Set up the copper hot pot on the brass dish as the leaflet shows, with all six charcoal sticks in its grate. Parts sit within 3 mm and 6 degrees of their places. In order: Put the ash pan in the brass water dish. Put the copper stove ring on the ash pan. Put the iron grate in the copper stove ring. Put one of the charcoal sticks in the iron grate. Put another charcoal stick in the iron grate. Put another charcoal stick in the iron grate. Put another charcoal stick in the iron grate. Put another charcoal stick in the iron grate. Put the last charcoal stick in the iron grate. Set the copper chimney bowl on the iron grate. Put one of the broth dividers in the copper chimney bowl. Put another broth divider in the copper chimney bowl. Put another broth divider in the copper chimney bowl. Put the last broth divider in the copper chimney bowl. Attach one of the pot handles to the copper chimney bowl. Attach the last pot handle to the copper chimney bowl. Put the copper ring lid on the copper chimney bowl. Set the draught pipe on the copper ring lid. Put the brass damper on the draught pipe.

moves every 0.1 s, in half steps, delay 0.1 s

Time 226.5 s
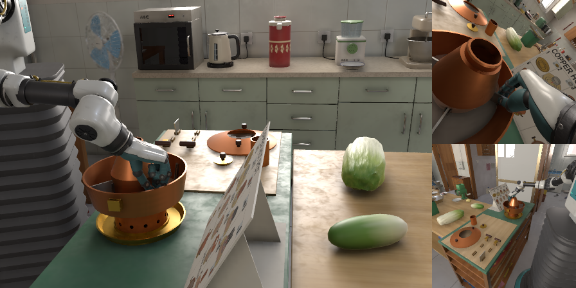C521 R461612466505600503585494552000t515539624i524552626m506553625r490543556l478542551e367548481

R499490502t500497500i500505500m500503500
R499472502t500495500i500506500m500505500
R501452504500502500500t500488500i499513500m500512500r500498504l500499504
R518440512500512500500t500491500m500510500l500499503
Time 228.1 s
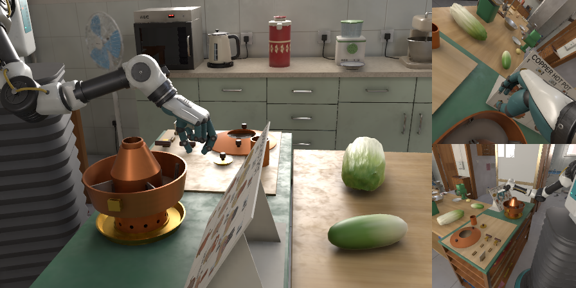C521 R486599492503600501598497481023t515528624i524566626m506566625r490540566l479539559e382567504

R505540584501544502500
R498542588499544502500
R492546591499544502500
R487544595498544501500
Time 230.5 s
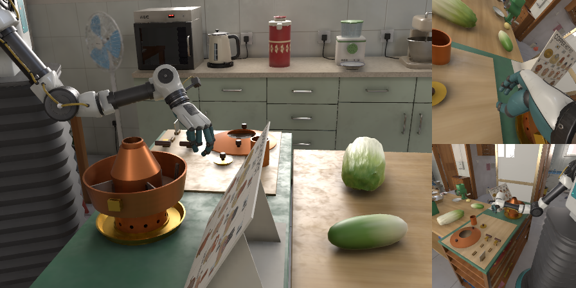C521 R486617535501600500576499435023t515528624i524566626m506566625r490540566l479539560e386582547

B483486559
B481484567
B480483572
B478482577
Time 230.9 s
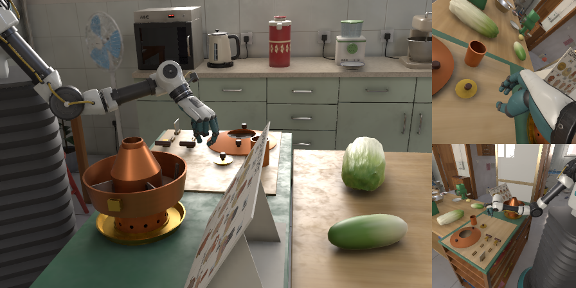C521 R488617555501600500586499449023t515528624i524566626m506566625r490540566l479539560e388582550

B477480581
B476479584
B476479586
B476479585
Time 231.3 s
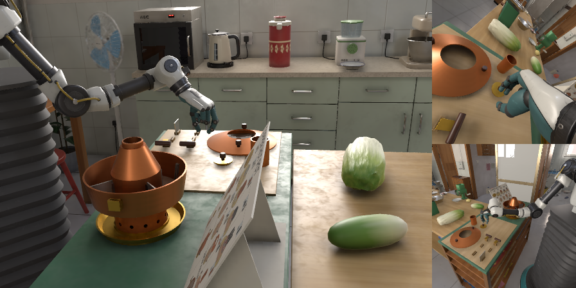C521 R485617582501600500596499471023t515528624i524566626m506566625r490540566l479539560e390582554

B476479585
B476480584
B478481580
B479481577
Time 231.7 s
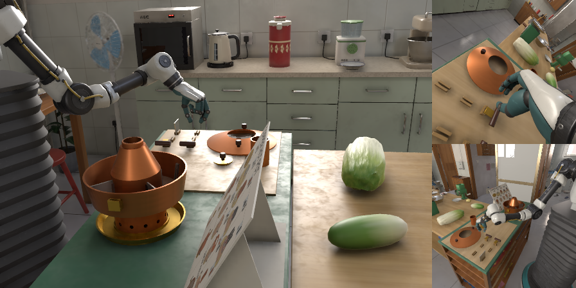C521 R476617609501600500600499495023t515528624i524566626m506566625r490540566l479539560e390582559

B480483571
B481484566
B483486558
B485488551
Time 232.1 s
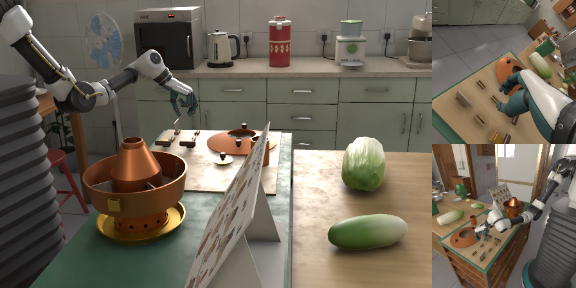C521 R464617629501600500599499514023t515528624i524566626m506566625r490540566l479539560e390582563

R498498501 B488491542
B491493533
B494495523
B496497513
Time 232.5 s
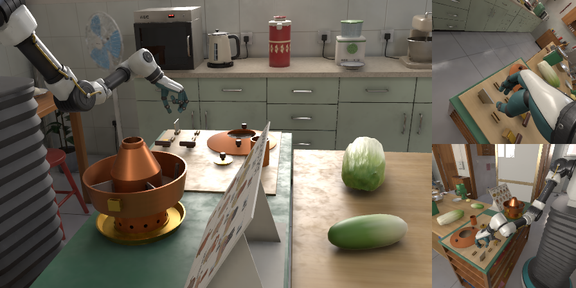C521 R456617639501600501597499526023t515528624i524566626m506566625r490540566l479539560e389582566

hold
hold
hold
hold
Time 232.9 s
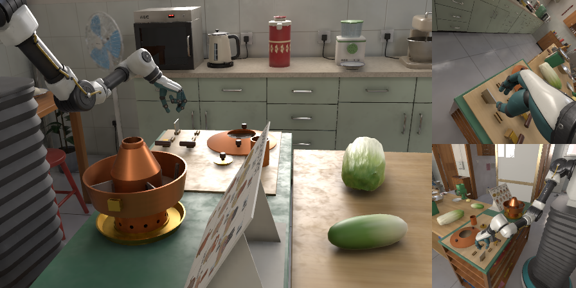C521 R454617641501600500596499527023t515528624i524566626m506566625r490540566l479539560e389582566

R498500499500506500500
R499504496500514500500
R498508494500524500500
R498508494500532500500
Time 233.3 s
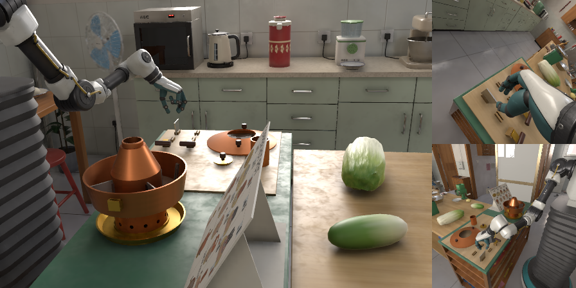C521 R455618641501600500598499522023t515528624i524566626m506566625r490540566l479539560e388582567

R498512494500536500500
R501512496500536500500
R501514496500534500500
R501510498500532500500
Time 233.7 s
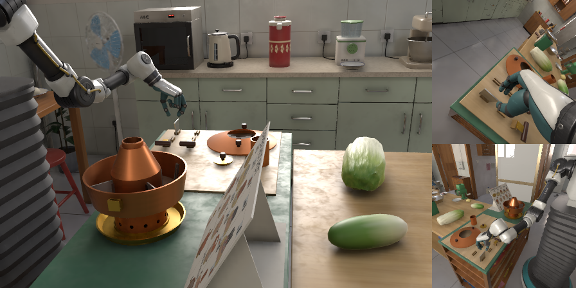C521 R455621640501600500600499499023t515528624i524566626m506566625r490540566l479539560e387580570

R499508498500526500500
R500504500500518500500
R499502498500510500500
hold
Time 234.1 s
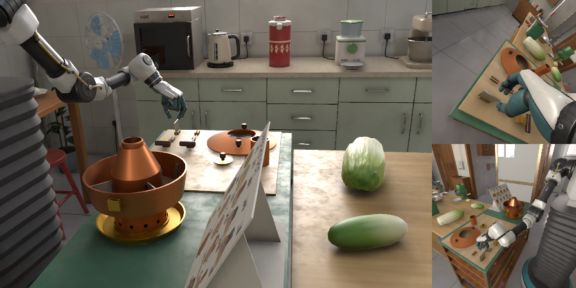C521 R455623640500600500599500483023t515528624i524566626m506566625r490540566l479539560e388578575

R498496499
hold
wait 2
R500518515t500505500i500494500m500495500
R503540526498498501500
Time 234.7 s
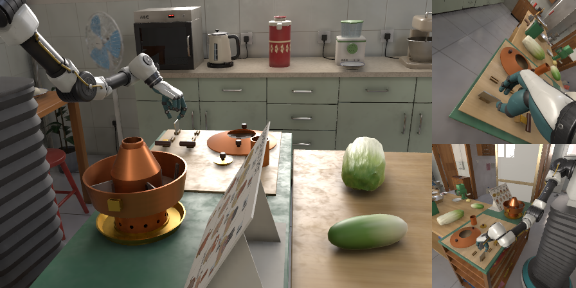C521 R456623640500600500598500482023t515528624i524566626m506566625r490540566l479539560e388577575

R502544522t500505500i500494500m500495500
R501528510t500505500i500494500m500495500
R498512501t500505500i500494500m500495500
Rt500505500i500493500m500495500
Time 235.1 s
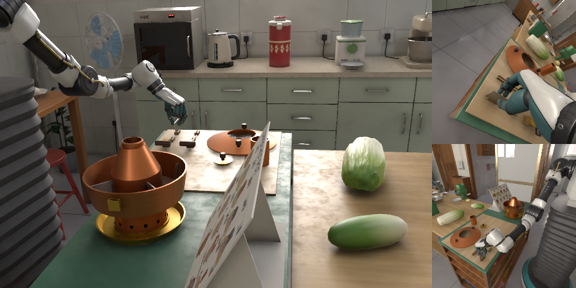C521 R456631644500600499599500483009t515534625i524558626m506559626r490540566l479539560e388573580

Rt500505500i500494500m500495500
Rt500505500m500495500
Rt500501500m500499500
Rt501507497i498494497m500498498r500500499l500501499
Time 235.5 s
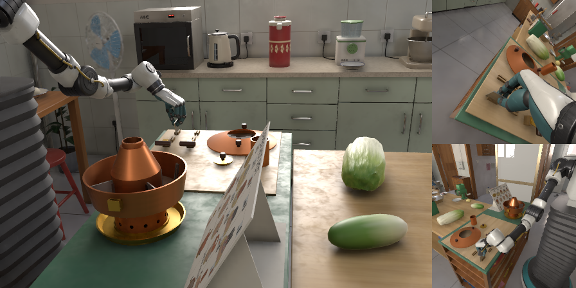C521 R456631643500600499599500483000t515538625i525553627m506554626r490540566l479539560e388574580

Rt502514494i497491496m500495496r500500497l501500497
Rt502518493i497490496m500493496
Rr500500497l501501497
Ri497490496r500500497l501500497
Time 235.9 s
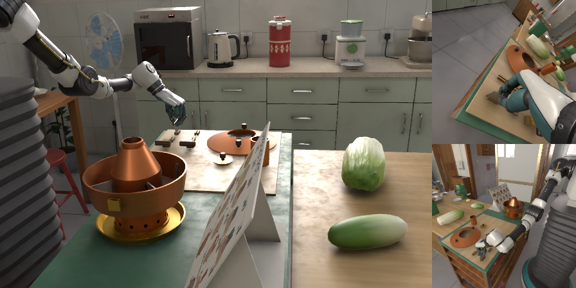C521 R456631643500600499599500483000t515539624i524552626m507553624r490540563l479539557e388574580

R498490499r500500497l501500498
R498482499r500500497l500500498
R498472499500498500500
R497468497500494500500r500501497l500500498
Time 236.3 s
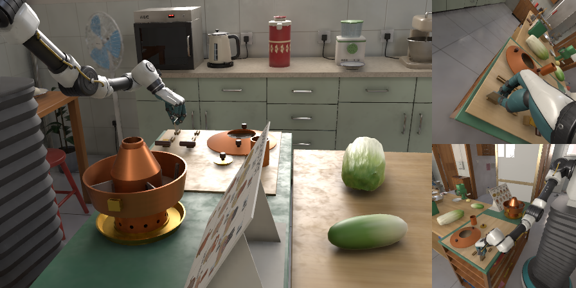C521 R456630644500600499599500483000t515539624i524552626m507553624r490540560l479539554e388574580

R497470497501482502500
R499476496501472502500l500501498
R501478496502464501500
R500478494502460501500r499501499
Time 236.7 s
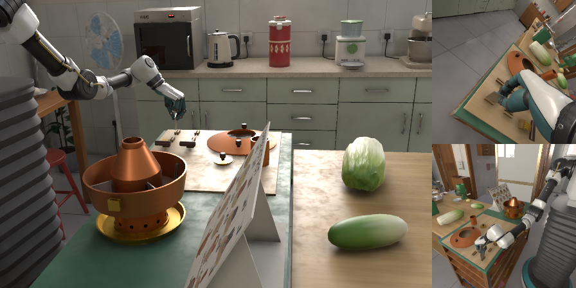C521 R456625643499600499600501496000t515539624i524552626m507553624r491541557l479540552e388576577

R502476491502456501500
R499474490501456504500r499501499l500501499
R501472487501458504500
R500472485502458501500
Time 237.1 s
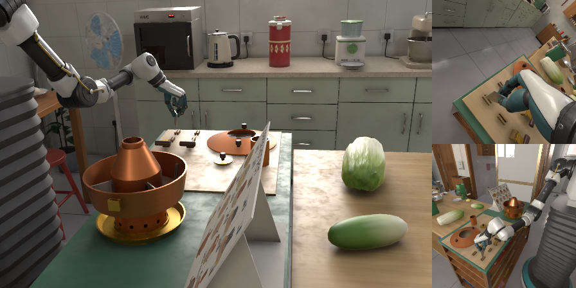C521 R457621642497600500597503524000t515539624i524552626m507553624r490542556l478541551e390580569

R501472483502458501500t503516494r500502499
R501470483502458501500
R505466480501458502500
R503468481501456502500
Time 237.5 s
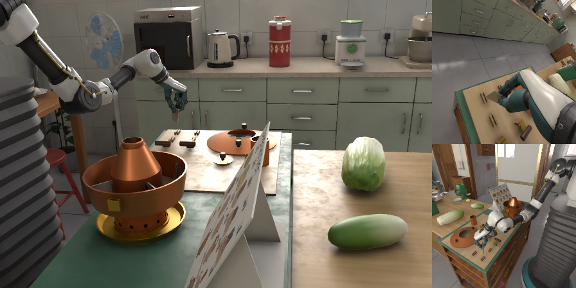C521 R457617639496600501587503550000t515539624i524552626m507553624r490543556l478541551e395582561

R503466481501456504500
R502468479501458504500
R504466478503458503500
R504466476503458503500
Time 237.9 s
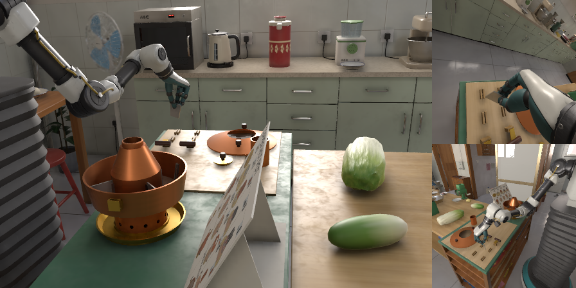C521 R458611635494600499569504572000t515539624i524552626m507553624r490543556l478541551e402582552

R504464478502458501500
R504464476501458502500
R504466476501458502500
R504466478501458504500
